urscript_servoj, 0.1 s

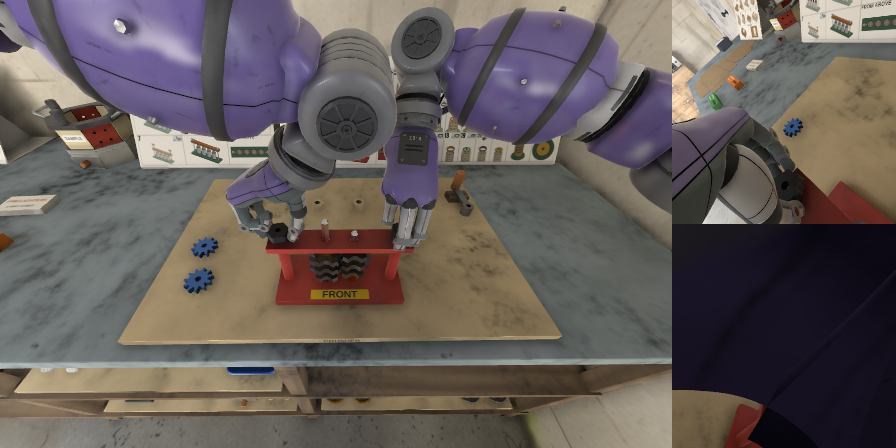R joints 125 31 -85 89 129 -109 -104, 430 -102 151, 0 0 -100, -98 18 0, 25, tips 16 26 124, 23 65 124, 6 68 125, -10 41 58. L joints 152 18 -110 116 100 -105 160, 428 85 152, 0 0 -100, -33 -94 0, 29, tips 15 -25 124, 24 -69 125, 6 -70 126, -10 -40 66. Torso joints 366. Base. Head 0 45. Camera 187 0 407, 71 0 -71, 0 -100 0
servoj([2.1750, 0.5487, -1.4788, 1.5488, 2.2546, -1.9054, -1.8079]) # right
rq_move(187) # right
set_thumb([0.016, 0.026, 0.124]) # right
set_index([0.023, 0.065, 0.124]) # right
set_middle([0.006, 0.068, 0.125]) # right
set_ring([-0.010, 0.041, 0.058]) # right
servoj([2.6500, 0.3189, -1.9218, 2.0267, 1.7533, -1.8266, 2.7898]) # left
rq_move(177) # left
set_thumb([0.015, -0.025, 0.124]) # left
set_index([0.024, -0.069, 0.125]) # left
set_middle([0.006, -0.070, 0.126]) # left
set_ring([-0.010, -0.040, 0.066]) # left
set_torso([0.366])
set_base([0.000, 0.000, 0.0000])
set_head([-0.0008, 0.7864])

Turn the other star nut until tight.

servoj([2.1760, 0.5504, -1.4790, 1.5526, 2.2555, -1.9039, -1.8072]) # right
rq_move(227) # right
set_thumb([0.015, 0.038, 0.121]) # right
set_index([0.023, 0.062, 0.123]) # right
set_middle([0.006, 0.060, 0.123]) # right
set_ring([-0.010, 0.042, 0.056]) # right
servoj([2.6498, 0.3197, -1.9195, 2.0289, 1.7543, -1.8252, 2.7878]) # left
rq_move(203) # left
set_thumb([0.016, -0.035, 0.122]) # left
set_index([0.023, -0.065, 0.124]) # left
set_middle([0.006, -0.064, 0.124]) # left
set_ring([-0.010, -0.040, 0.064]) # left
set_base([0.000, 0.000, -0.0001])
